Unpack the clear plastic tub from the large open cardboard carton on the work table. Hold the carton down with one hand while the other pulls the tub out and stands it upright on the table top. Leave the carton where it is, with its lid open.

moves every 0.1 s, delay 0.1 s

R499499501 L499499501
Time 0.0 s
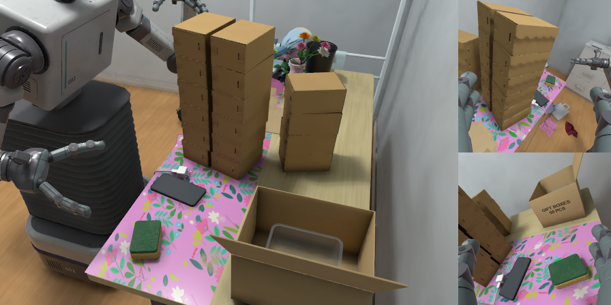C539 R427629392597523505495544410126t500425646i512574647m488574647e321673445 L463589535521526406406480474126t500575645i512426647m488426647e446663616

L496499500502502504500
L492500498504506511500
L487501496507509518500
L482502494509511524500
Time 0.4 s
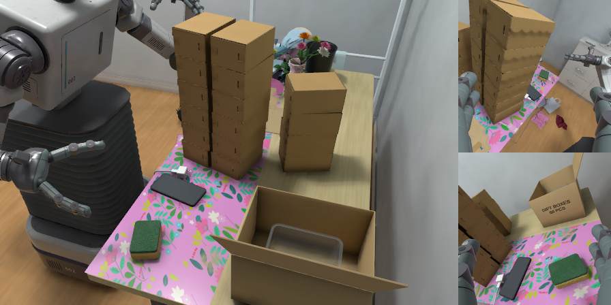C539 R427629393597523505495544410126t500425646i512574647m488574647e321673445 L461590534512532406407470478126t500575645i512426647m488426647e448661617

R499498500 L480502491511512529500e524479496
L481503489513512532500e522482491
L482504488514511534500e518486489
L484505487514510535500e513493487
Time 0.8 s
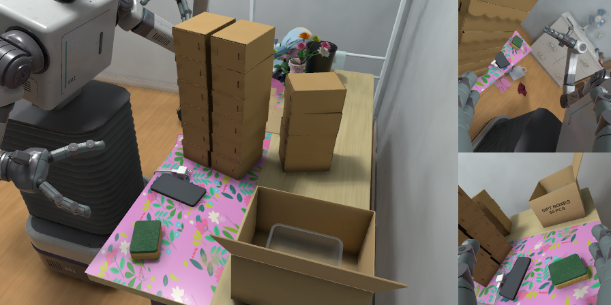C539 R427629392597523505495544410126t500425646i512574647m488574647e321673445 L452592530477546414426435485126t500575645i512426647m488426647e458652616

L487507485515508535500e509498485
L488508483515507535500e504503484
L488509483515506534500e499508484
L488510482516505535500
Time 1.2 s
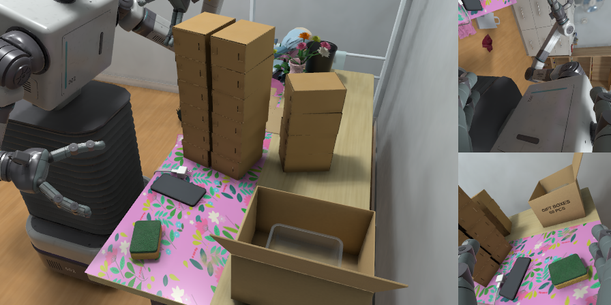C539 R427629392597523505495544410126t500425646i512574647m488574647e321673445 L446595524447544428460412475126t500575645i512426647m488426647e463650610

L488512480516503535500
L488513479516502535500
L488513480515501534500
L488514479516500535500
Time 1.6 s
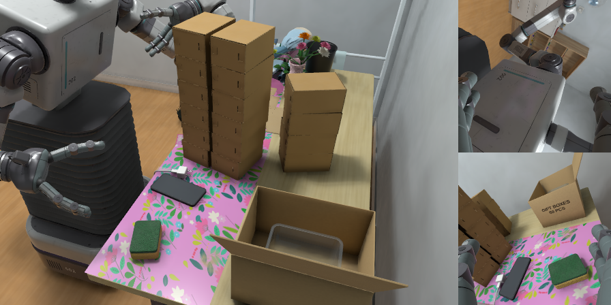C539 R427629392597523505495544410126t500425646i512574647m488574647e321673445 L441600515424526440507412453126t500575645i512426647m488426647e459657605

R504499500 L488515478516498535500
R511499499499500501500 L487516477516497535500
R518499497499500502500 L488516477517496535500
R523499496498501503500 L489515476517495534500e468520503
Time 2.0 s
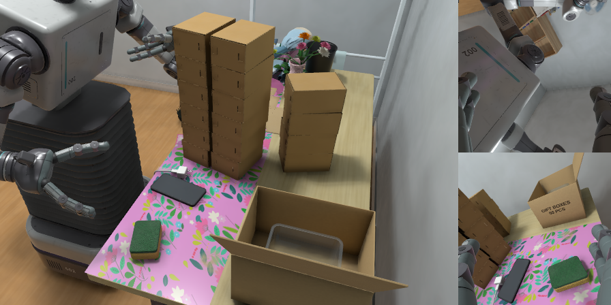C539 R430629392597524505494543410126t500425646i512574647m488574647e322673443 L435607504419494441553447433126t500575645i512426647m488426647e448666604

R527499495498501504500 L491516475517494533500e467518503
R529500495498501505500 L492517473517494534500
R532500494498501505500 L494516473517494533500
R536500494497501506500 L497516472517494533500
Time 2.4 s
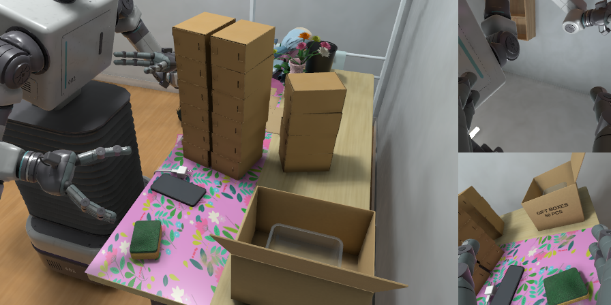C539 R443630389595531504491540409126t500425646i512574647m488574647e326671431 L432614492434472430573499431126t500575645i512426647m488426647e434674606

R540499493496501507500e524486461 L500517470517493534500
R541500493496501507500 L502517469516493535500
R543500493497502507500 L505518467515493535500
R544500493496502507500 L508519465514492535500
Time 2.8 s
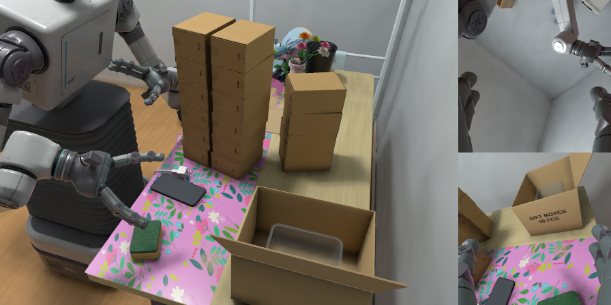C539 R458631386592539501487535407126t500425646i512574647m488574647e335664415 L432621479455464418567547442126t500575645i512426647m488426647e423678607

R546499492496501508500e537475464 L512519462513492535500
R546499492496501508500e541475469 L515519460512492535500
R547499492496501508500e544475475 L519518455512491535500
R545499494496501508500e547478482 L522517453511490533500
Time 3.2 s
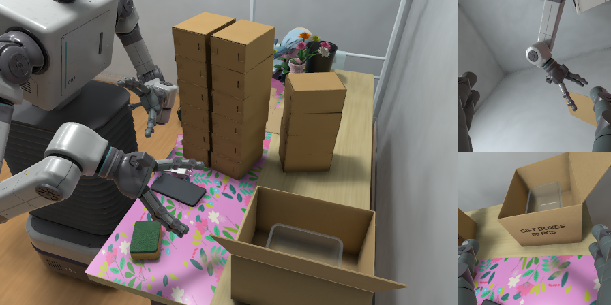C539 R481632381586551497480527406126t500425646i512574647m488574647e351654399 L439632459489467406530589465126t500575645i512426647m488426647e418681601

R544498494496501508500e550482489 L525516452511489529500
R546499494496501508500e555484496 L527516452511487525500
R547498494496501508500e556483501 L528513456512486520500
R544498496496501508500e554482505 L526511463512487515500
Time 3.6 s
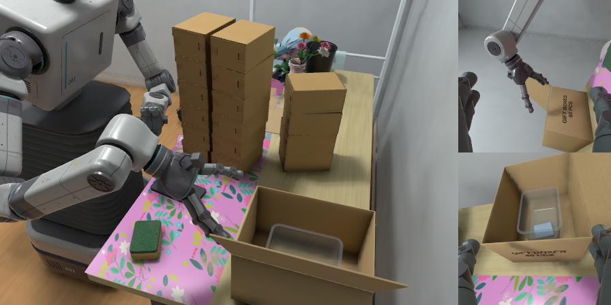C539 R501633376578562492476519405126t500425646i512574647m488574647e372645393 L451640437516484403494598483126t500575645i512426647m488426647e430678586

R542497496496501508500e552482509 L526509469512487511500
R542497497496501508500 L525507473512487509500
R538498498496501507500 L522506478511488508500
R535497498496501507500 L522505479511488508500
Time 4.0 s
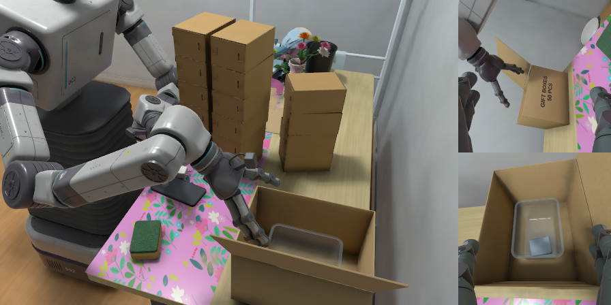C539 R520634373570570487472510405126t500425646i512574647m488574647e393636396 L463645424536505407479598497126t500575645i512426647m488426647e444669571

R530498498497501506500 L521505482511489506500
R527498498497501505500 L520503485509490505500
R523498498497501505500 L517502489507491505500
R520497499497501504500 L513501492506493504500e502488480
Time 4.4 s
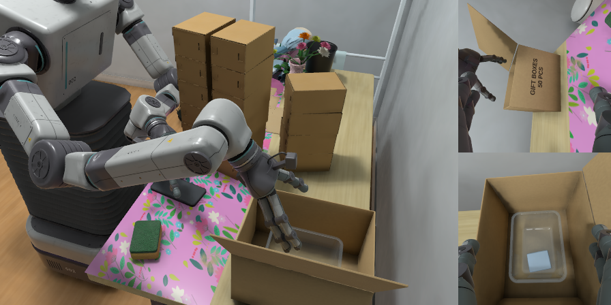C539 R533634371563576483470503405126t500425646i512574647m488574647e409626401 L472649416549522415470595507126t500575645i512426647m488426647e446664557

R512498500498500502500 L508499495504495503500
R504498501499500501500 L503499499502498501500
hold
R499497502
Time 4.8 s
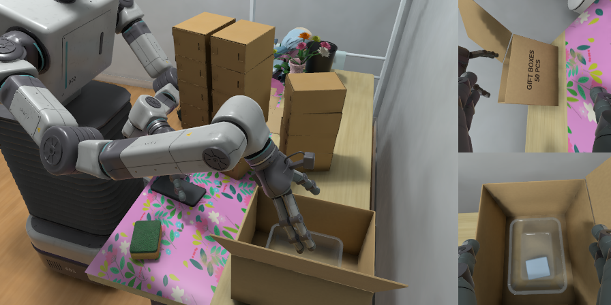C539 R538634370560578481469500405126t500425646i512574647m488574647e416619404 L475650414553528420466594510126t500575645i512426647m488426647e446661552

hold
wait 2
R498496503 L499496502
hold
hold
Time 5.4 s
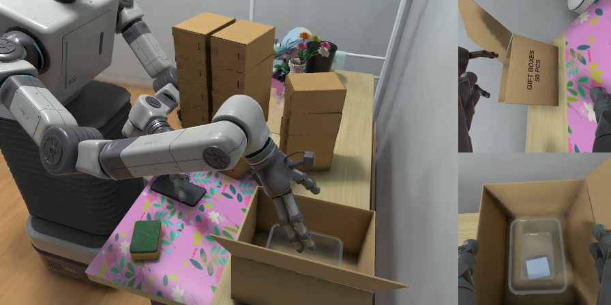C539 R538634370560578481469500405126t500425646i512574647m488574647e416619404 L475649414553528420466594510126t500575645i512426647m488426647e446661552

hold
L503499500501500500500
L514501496503499502500
L525504492506497504500
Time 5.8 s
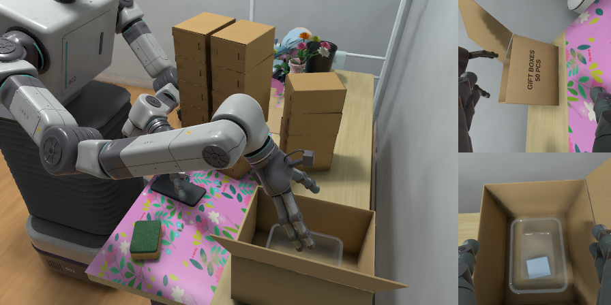C539 R537633370560578481469500405126t500425646i512574647m488574647e416619404 L475649414553528420466594510126t500575645i512426647m488426647e446660552

L532506489508495505500
L533507488509493504500
L532507489509492503500
L528508490507491502500
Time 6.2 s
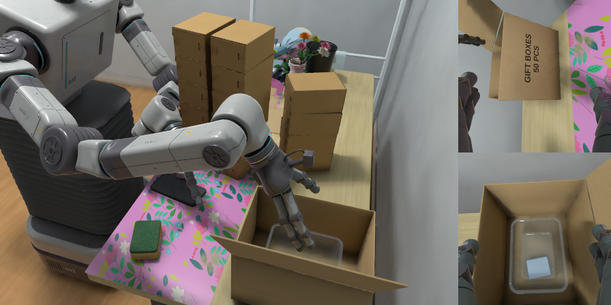C539 R537633370560578481469500405126t500425646i512574647m488574647e416619404 L489653409556540428459590518126t500575645i512426647m488426647e448653543

L523507491504492501500
L519506493503493500500
L514504496502494500500
L510504498501496500500
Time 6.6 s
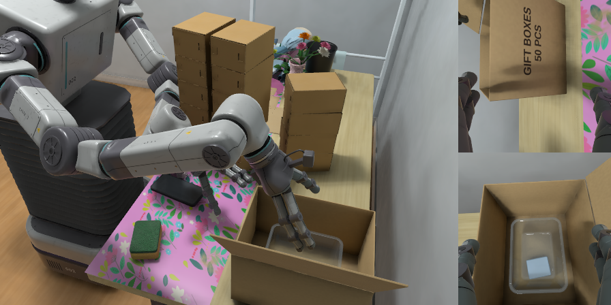C539 R537633370560578481469500405126t500425646i512574647m488574647e416619404 L500657405563547438455587521126t500575645i512426647m488426647e446646533

L507502499500498499500
L504500500499498499500
hold
L499499502500500500500
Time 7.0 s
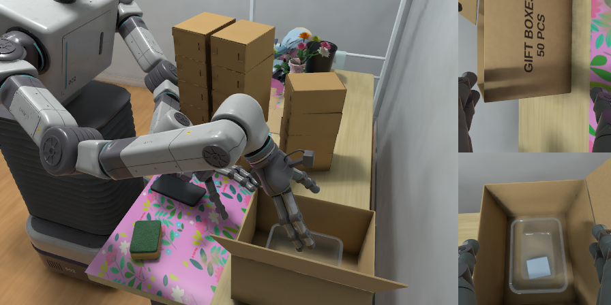C539 R537633371560578481469500405126t500425646i512574647m488574647e416619404 L504659403566547442455587519126t500575645i512426647m488426647e444644530

hold
hold
L500499501
L500500501
L500501501
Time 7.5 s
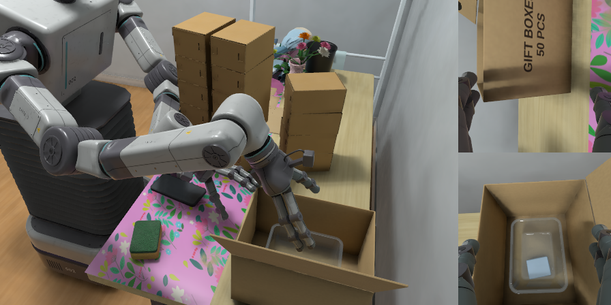C539 R537633371560578481469500405126t500425646i512574647m488574647e416619404 L504659403566547442455587519126t500575645i512426647m488426647e444644530

L499502501
L499502501
L499501502
L499501502
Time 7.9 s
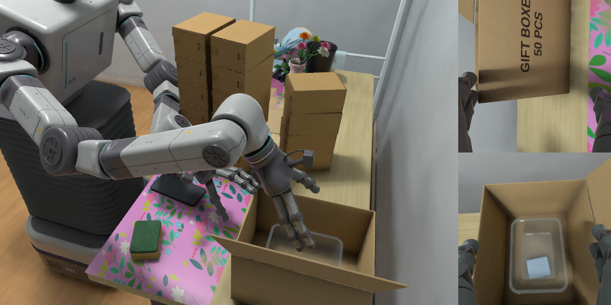C539 R537633371560578481469500405126t500425646i512574647m488574647e416619404 L504660403566547442455587519126t500575645i512426647m488425646e444644530

Lm500503501
hold
Lm500505502
hold
R499500501 L500499501m500506502
R499509500 L500500501m500506503
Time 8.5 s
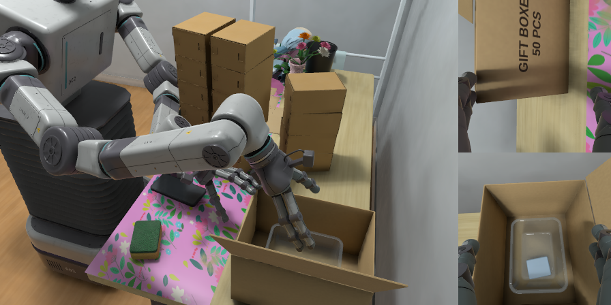C539 R537633371560578481469500405126t500425646i512574647m488574647e416619404 L504661403566547442455587519126t500575645i512426647m488423645e444644530

R501520500 Lm500507503
R502532499 L499501502
R503540499 Lm500508503
R504542500
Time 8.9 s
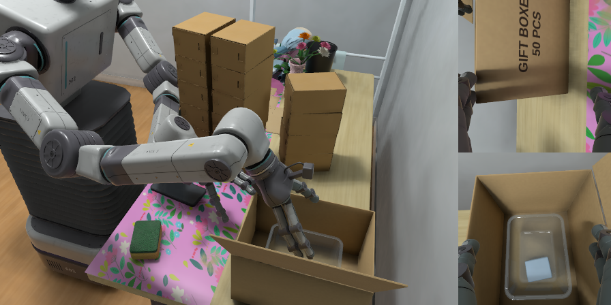C539 R538643370560578481469500405126t500425646i512574647m488574647e415622405 L504661403567546442455587519126t500575645i512426646m488423646e444644530

R504540500 L500501501m500509503
R503532500 Lm500510504
R501523500 Lm500511504
R500514501 Li500502501
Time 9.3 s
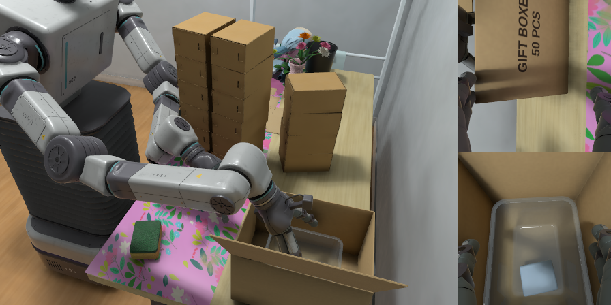C539 R540660369560578481469500405126t500425646i512574647m488574647e415627407 L504661403567546441455588519126t500575645i512425646m488423645e444644530

R500507501t500504500i500496500m500496500 L500501502m500512504
R500502501t500509500i500491500m500491500
Rt500512500i500489500m500489500 Lm500513505
Rt500510500i500489500m500489500
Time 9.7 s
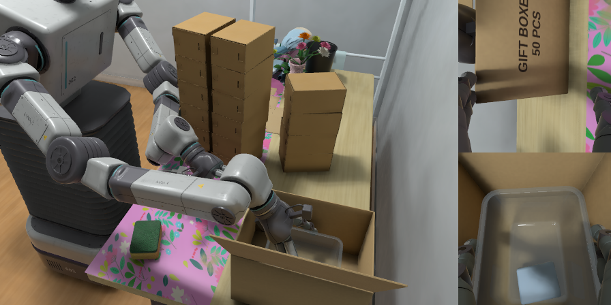C539 R541665369560578481469500405122t500429646i512569647m488569647e415628408 L504661403567546441456588518126t500575645i512426647m488424645e444644530

Rt500508500i500489500m500489500 Lm500513505
Rt500506500i500491500m500491500 Lm500514505
Rt500496500i500501500m500501500 L500502502
Rt500500502i500499501m500499501 Lm500515505
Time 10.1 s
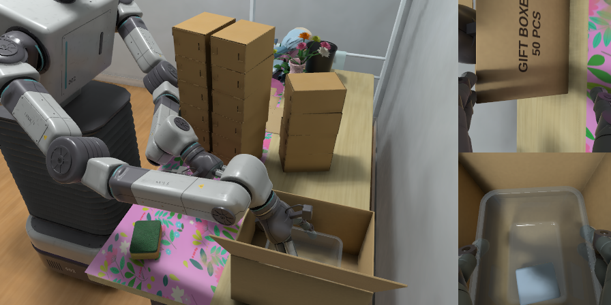C539 R541665369560578481469500405104t500437645i512559647m488558647e415628408 L504661403567546441456588518126t500575645i512426647m488424646e444644530

Rt500505502i500495501m500496501
Rt500508502i500493501m500494501 Li500502501m500516505
R498496501t500510501i500491500m500491500 Li500502500
R498491501i500491501 Lm500516505
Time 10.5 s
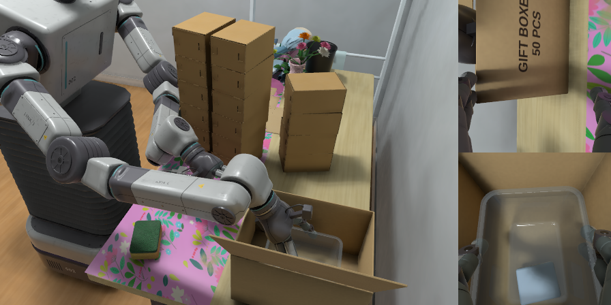C539 R541665369560578481469500405106t500436646i512560647m488559647e415628408 L504661403567546441456588518126t500575645i512426647m488424646e444644530

R499484501 Lm500516505
R499475502m500492501 Lm500517505
R499468502 L500501502i500501501
R499460501
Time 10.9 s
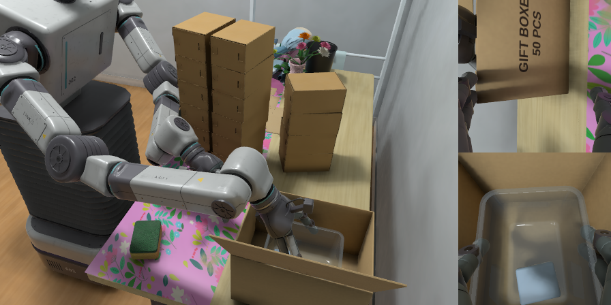C539 R541660369560578481469500405105t500437646i512560647m488559646e415627407 L504661403567546441456588518126t500575645i512427646m488425646e444644530

R499456500
R498454501 Li500499500
R498454501 Lm500516505
R499453501
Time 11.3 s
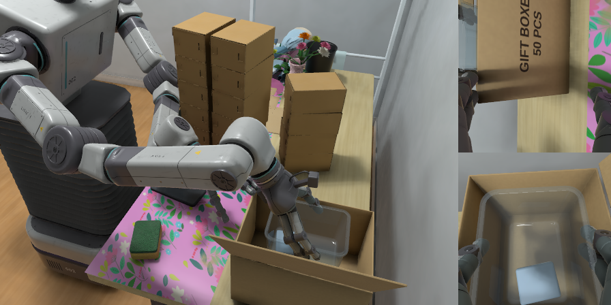C539 R541642369560578481469500405105t500437646i512560647m488559646e417619405 L504661403567546441456588518126t500575645i512427647m488426646e444644530

R499457502
R499462502 Lm500517505
R499472501
R499485501
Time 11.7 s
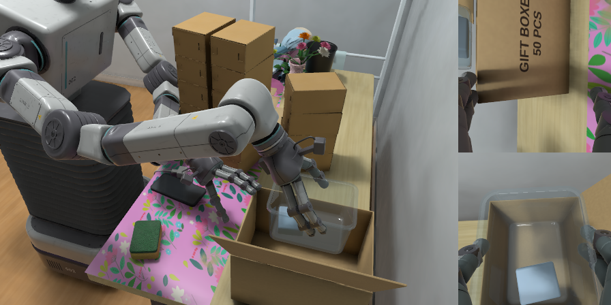C539 R541624369560578481469500405105t500437646i512560647m488559646e419609405 L504661403567546441456588518126t500575645i512426647m488426646e444644530

hold
hold
hold
R495498502
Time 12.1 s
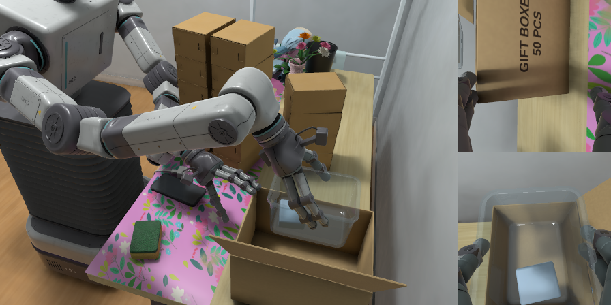C539 R541621369560578481469500405105t500437646i512560647m488559646e420607405 L504661403567546441456588519126t500575645i512426647m488426646e444644530

R485498502
R474498503
R463498504
R454498505
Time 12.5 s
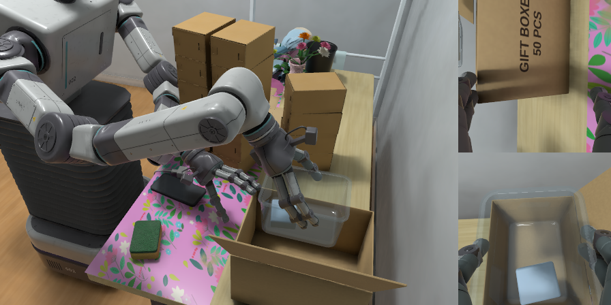C539 R535621370560578480469500405105t500437646i512560647m488559647e415612401 L504661403567546441456588519126t500575645i512426647m488426646e444644530

R450498505
R446498506
R446497506
R445498505
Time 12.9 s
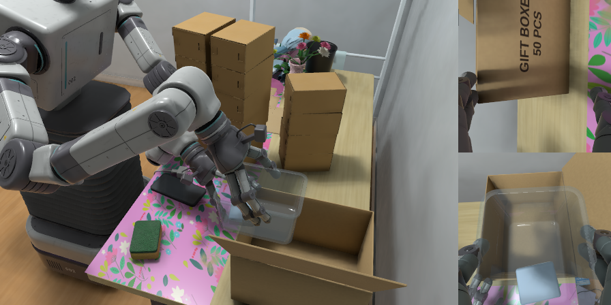C539 R514621372560577480469500405105t500437646i512560647m488559647e396621391 L504661403567546441456588519126t500575645i512426647m488426646e444644530

R445499505501500500500
R449506505
R460521504
R471537503 Lm500517505
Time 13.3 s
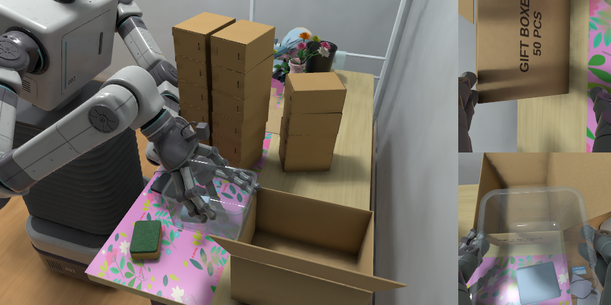C539 R491622374560577480469500405105t500437646i512560647m488559647e373623383 L504661403567546441456588519126t500575645i512426647m488426646e444644530

R486546502
R496550501
R500552501
R499549501
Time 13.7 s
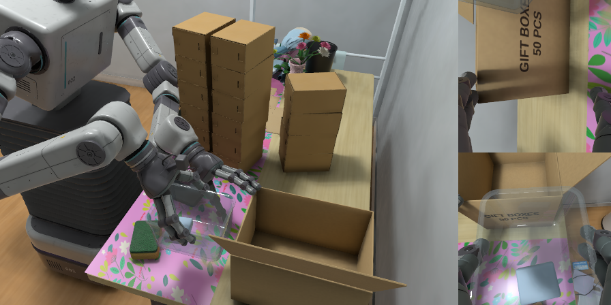C539 R483642375560578481469500405105t500437646i512560647m488559647e358624382 L504661403567546441456588519126t500575645i512426647m488426646e444644530

R499542500
R499533501
R499522501
R499516501 Lm500518506
